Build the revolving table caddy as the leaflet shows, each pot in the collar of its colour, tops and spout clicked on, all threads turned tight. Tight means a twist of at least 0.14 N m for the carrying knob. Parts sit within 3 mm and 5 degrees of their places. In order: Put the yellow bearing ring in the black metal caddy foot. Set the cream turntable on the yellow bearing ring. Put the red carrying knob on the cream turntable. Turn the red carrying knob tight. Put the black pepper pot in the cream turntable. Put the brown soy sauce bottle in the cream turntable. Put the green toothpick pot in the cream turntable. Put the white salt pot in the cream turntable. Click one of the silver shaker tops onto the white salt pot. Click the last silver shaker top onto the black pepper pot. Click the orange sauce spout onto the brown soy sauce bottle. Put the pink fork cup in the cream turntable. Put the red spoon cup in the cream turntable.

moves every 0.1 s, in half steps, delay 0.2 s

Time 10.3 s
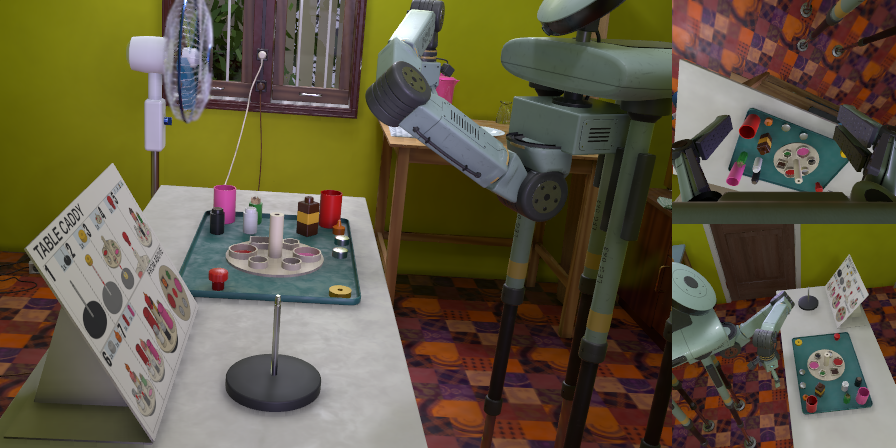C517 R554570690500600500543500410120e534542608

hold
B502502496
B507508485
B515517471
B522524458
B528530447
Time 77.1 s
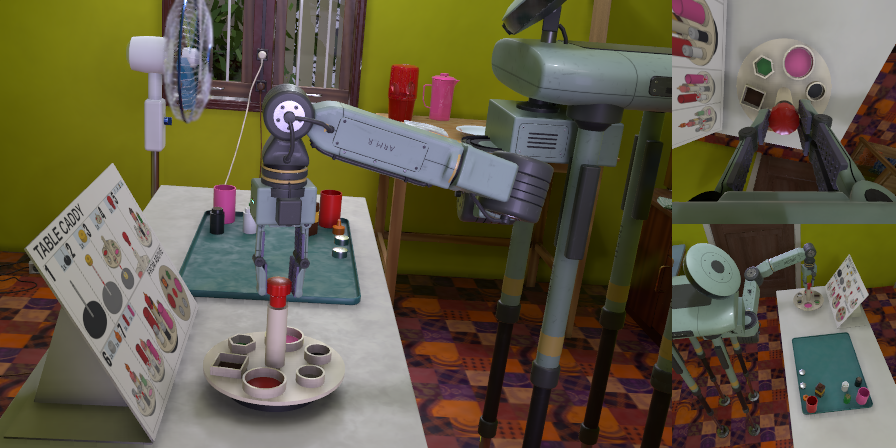C517 R488597507500600500600500499036e573562525

R498498499500598500500
R498498499500602500500
R498498499499600502500
R498498499499580502500
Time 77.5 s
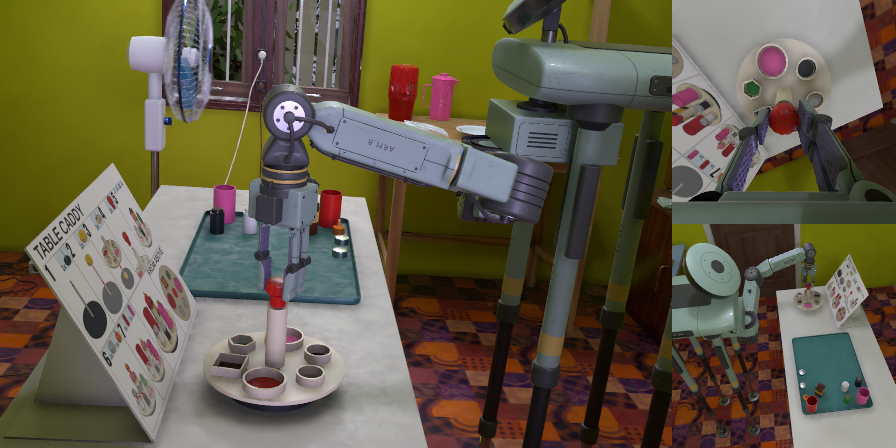C517 R488597507501600500578500437036e573562525

R498498499500538500500
hold
hold
R500498500501504503511
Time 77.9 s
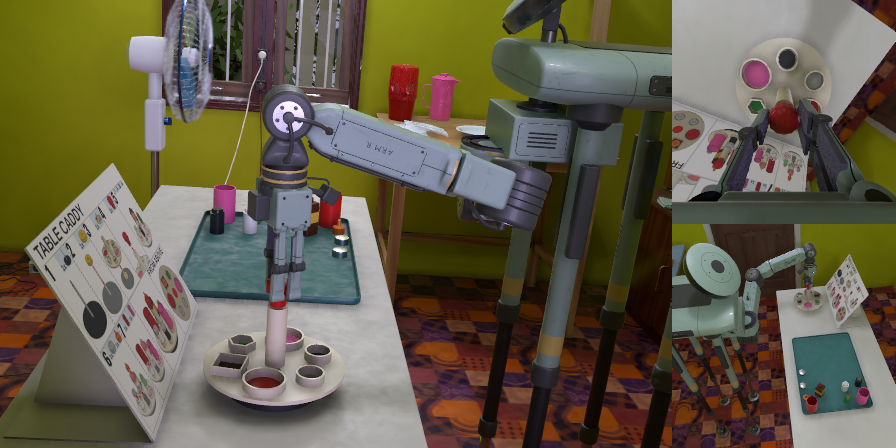C517 R488597507501600500544499410036e572564525

hold
hold
hold
hold
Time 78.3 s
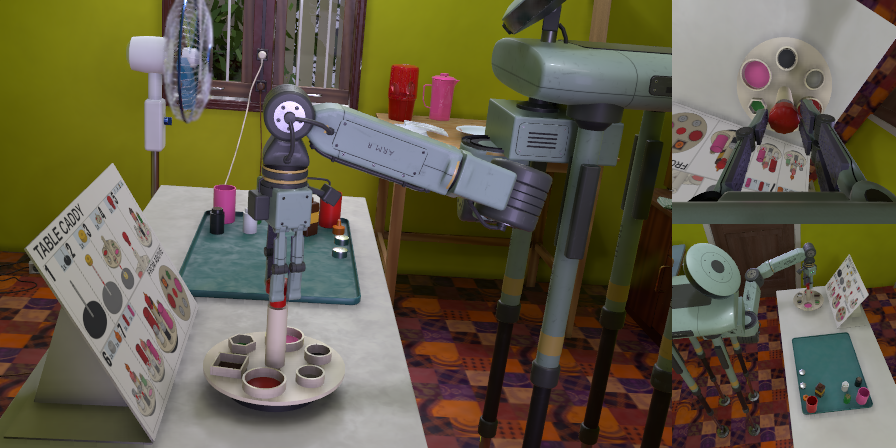C517 R488597507500600500542500409047e573564525

R500500500
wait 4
R500502500
hold
hold
hold
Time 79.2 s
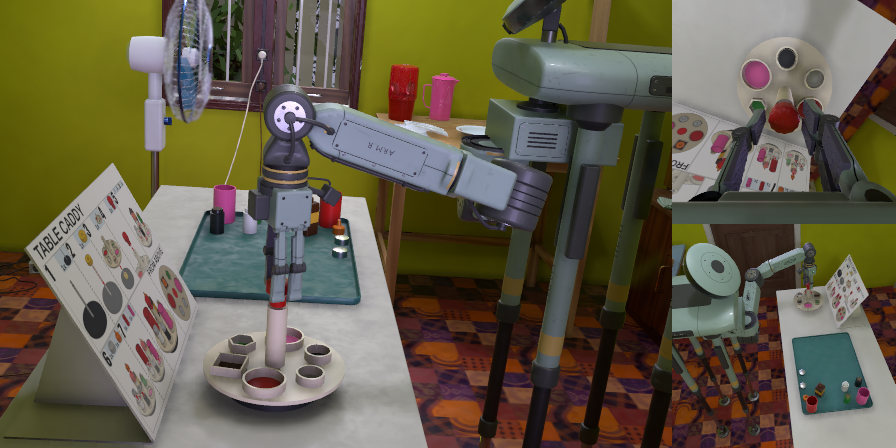C517 R488597507500600500542500409047e573564525

R499476502
R496454511500500500503
R488454547
R481468580
R474490599e484482509
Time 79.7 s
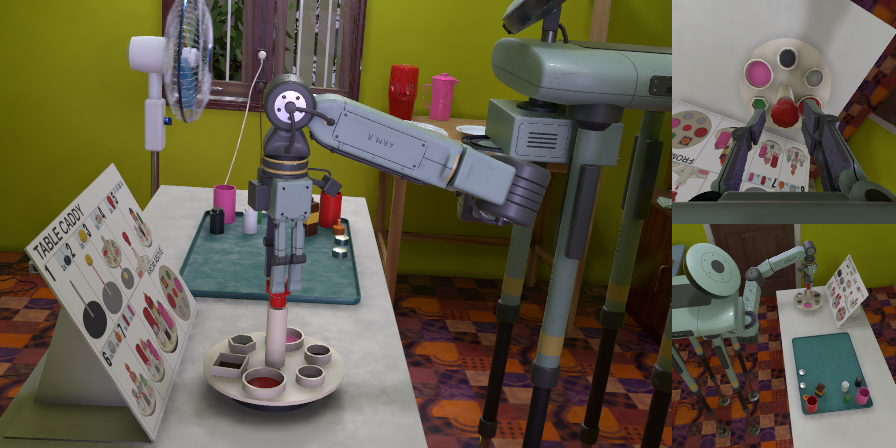C517 R488591509499600500542500409050e571560526

R472508605
R475516603
R474518605
R472518607
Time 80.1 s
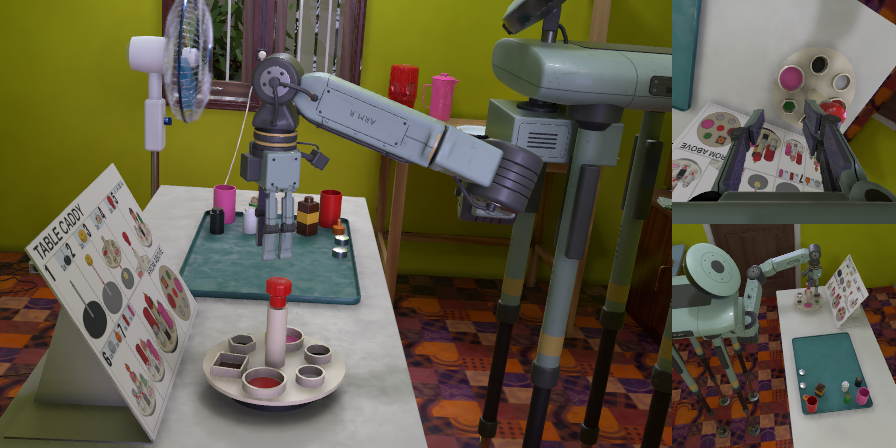C517 R482590531500600500542500409050e567558528

R473518609
R473518609
R472518605
R472518605
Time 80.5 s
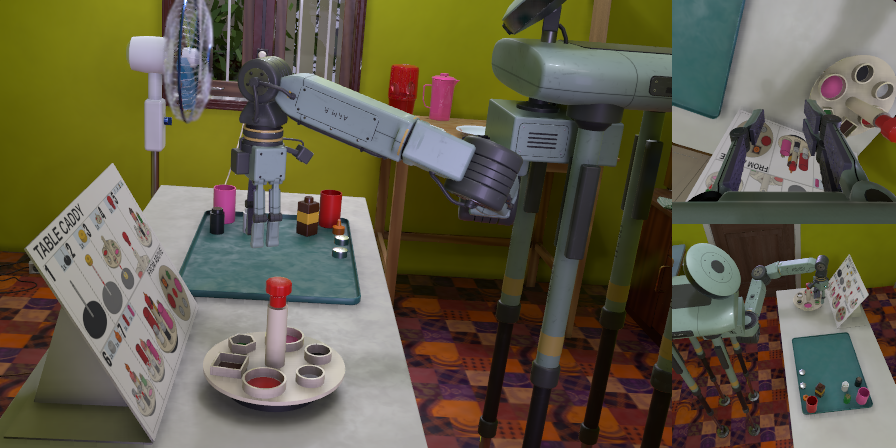C517 R475594554500600500542500409050e557557530

R474518607
R475518603e444488534
R473516603
R473516603
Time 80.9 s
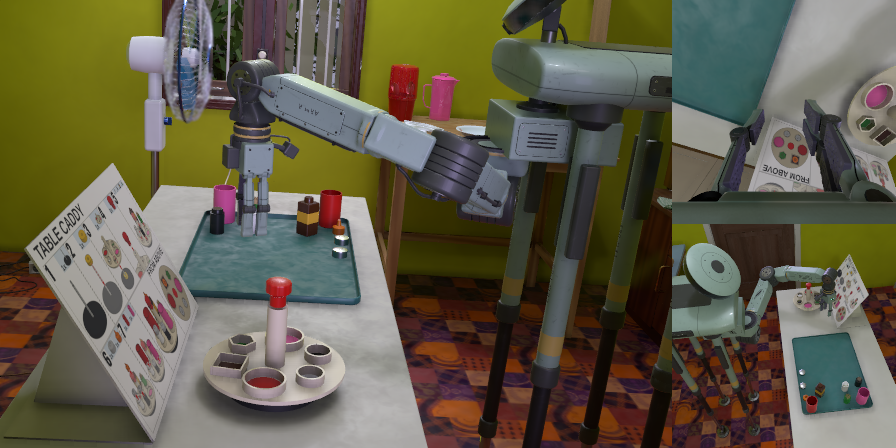C517 R469598578500600500542500409050e545556537

R475518603
R474518605500500500500
R472516607
R472516605
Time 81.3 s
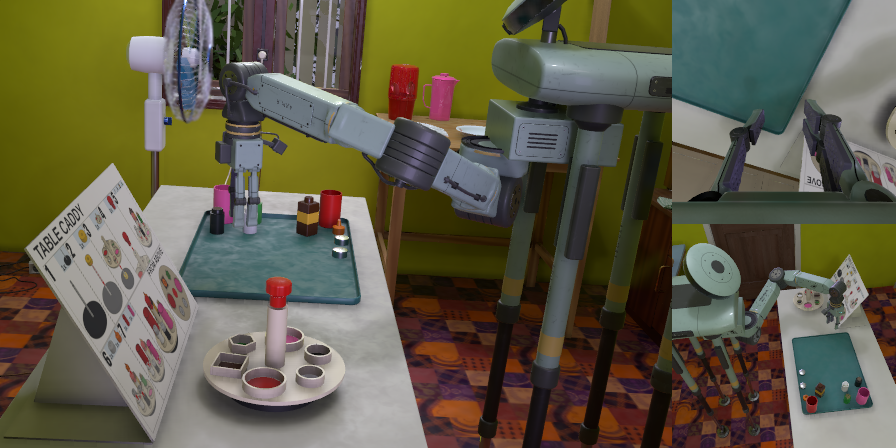C517 R463602601500600500542500409050e530555547

R474518605
R473518603
R472518605
R475518603
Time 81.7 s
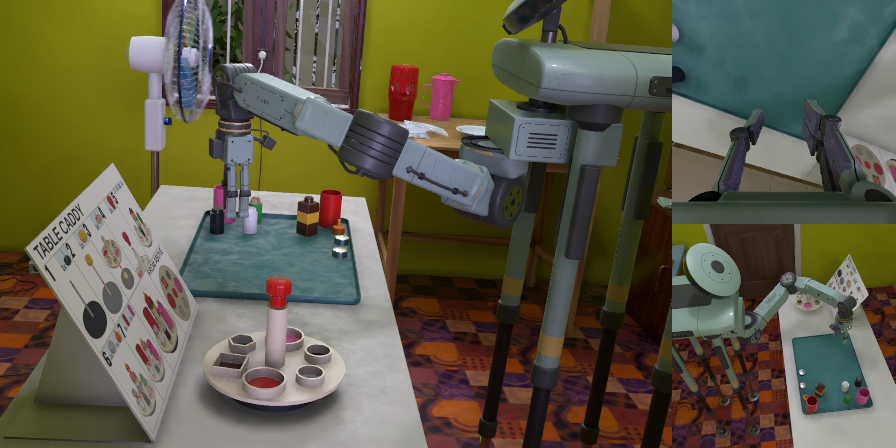C517 R456606624501600499542499409050e516555561

R474516605
R472516605
R472518605
R472520605
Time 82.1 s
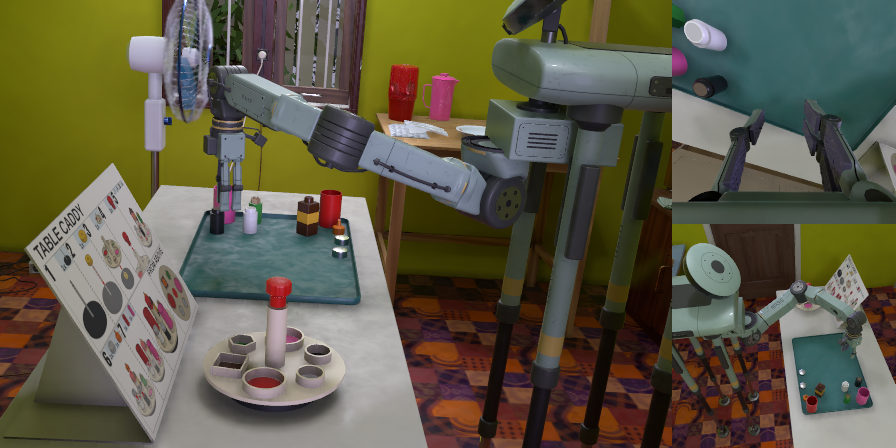C517 R450609647501600499542499409050e505558580

R476522595
R481522574
R486520546
R493510521
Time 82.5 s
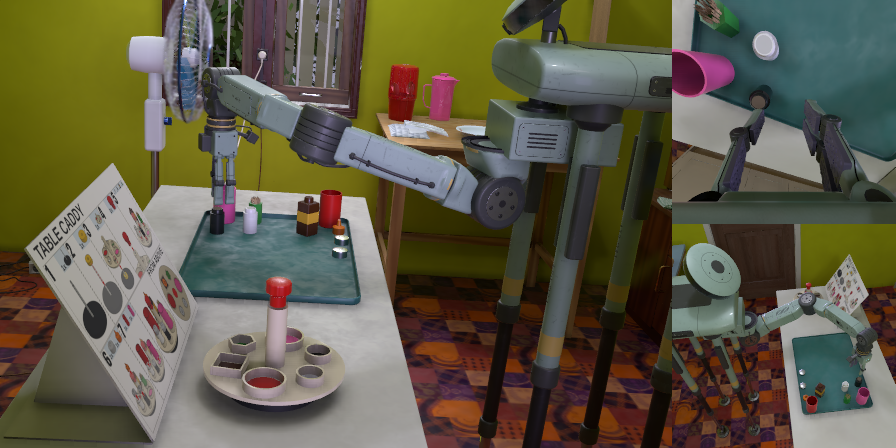C517 R444614669501600499542499409050e498562600

R498502506
hold
hold
hold
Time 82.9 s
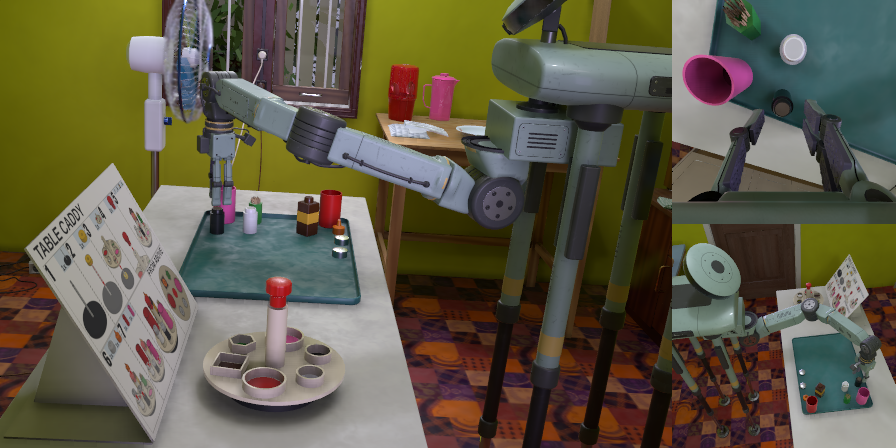C517 R443616673500600500542500409050e497563602

hold
R499516502
R499532504
R499540502
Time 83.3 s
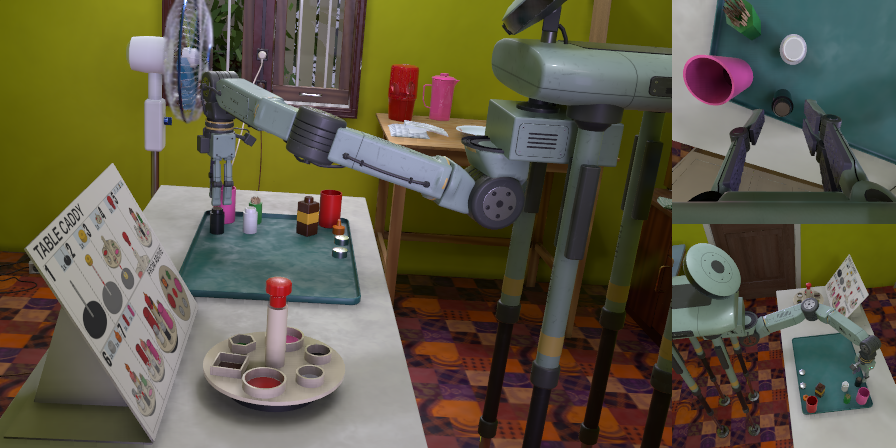C517 R443617674500600500542500409050e497563602

R502538501
R502526501
R500514500
hold
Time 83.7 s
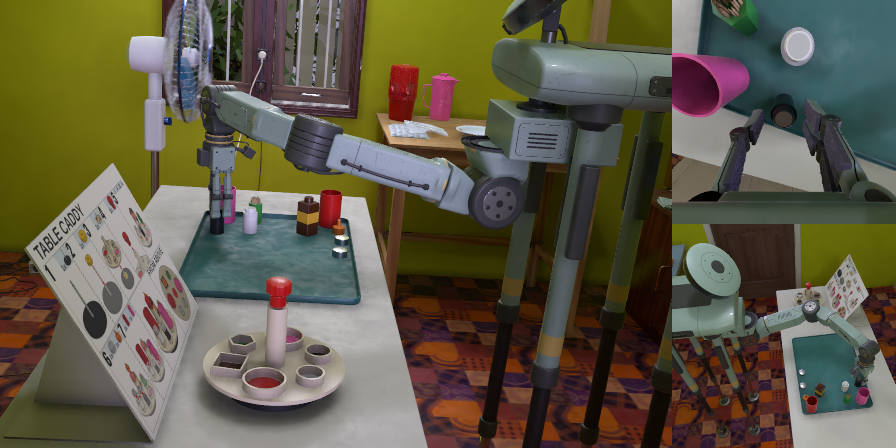C517 R443625674500600500542500409050e496567602

R500502500
R500500500500500500460
R500500500500500500460
R500500500500500500460
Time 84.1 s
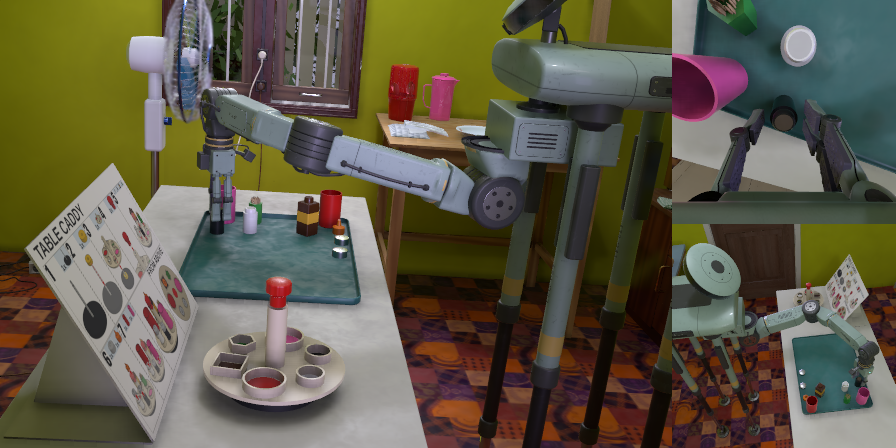C517 R443625674500600500542500409050e496567601

R500500500500500500460
R500500500500500500463
hold
hold
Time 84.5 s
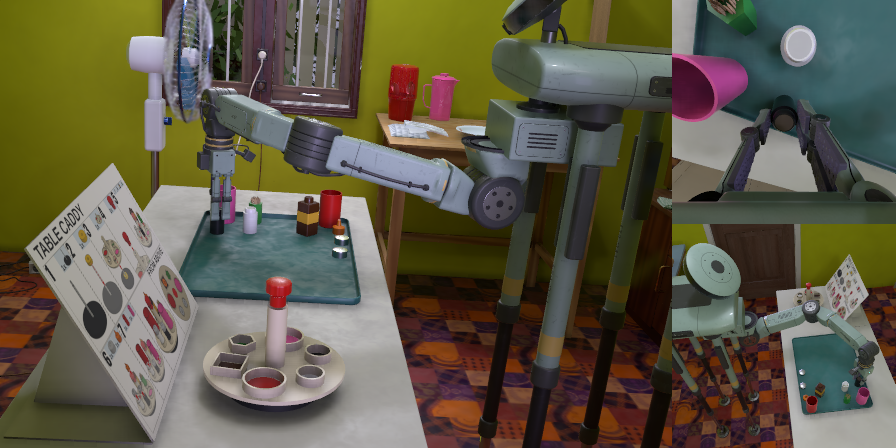C517 R443625674500600500542500409033e496567601

hold
hold
hold
R501476498
R503452492
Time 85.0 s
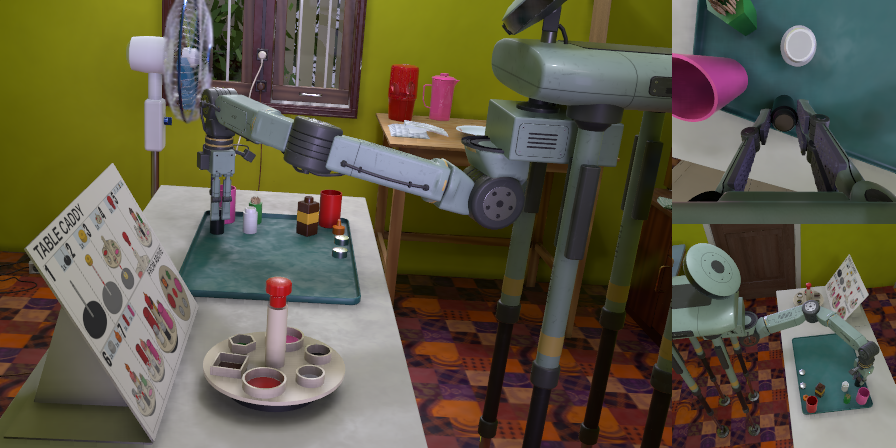C517 R443625674500600500542500409032e496567601

R514444460e515462463
R525452426500498500500
R533464404
R537476399501498498500
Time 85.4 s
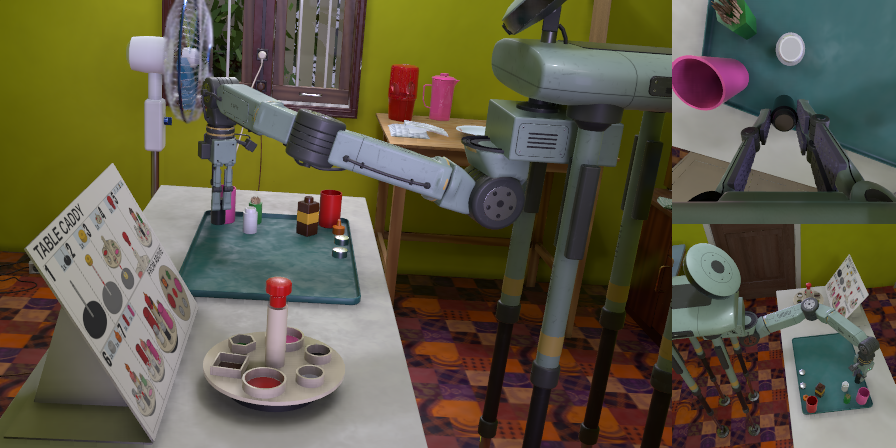C517 R446615666499600500543500410032e500560593

R540486397
R540490395499498497500
R538492395
R538494395499498497500
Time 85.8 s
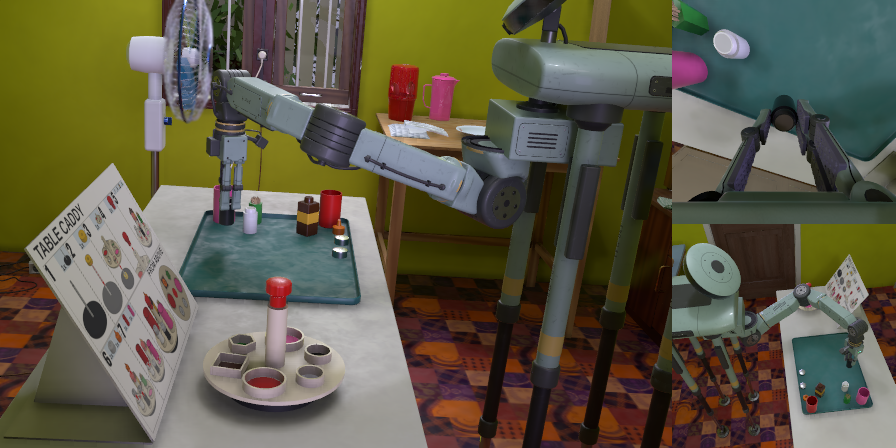C517 R454611644499600500544501410032e509557571

R538494395501498498500
R538494397501498498500
R538496397499498497500
R538496395499498497500
